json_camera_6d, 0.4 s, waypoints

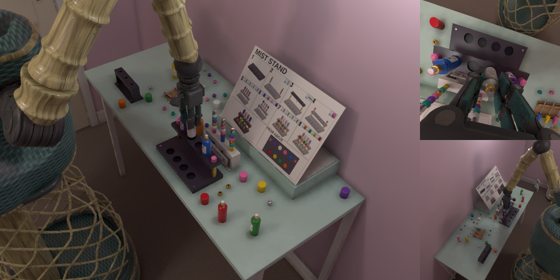R -66 -70 1394, 0 71 70, -56 -58 59, 27. Base. Camera 1901, 0 -70 -71
{"arm": {"position": [-0.066, -0.070, 1.394], "rotation": [-0.828, 0.396, -0.396, -0.560, -0.580, 0.591], "gripper": 0.027}, "base": [0.000, 0.000, 0.000]}

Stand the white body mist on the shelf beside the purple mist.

{"arm": {"position": [-0.066, -0.066, 1.399], "rotation": [-0.830, 0.393, -0.396, -0.558, -0.582, 0.592], "gripper": 0.000}, "base": [0.000, 0.000, 0.000]}
